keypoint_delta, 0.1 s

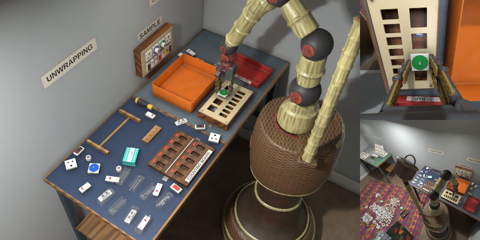R 221 1395 1436, 0 100 0, -83 0 56, 47. Base. Camera 1474, 0 75 66, 100 0 0

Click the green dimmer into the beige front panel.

R500503500492499505507499495 B500500500
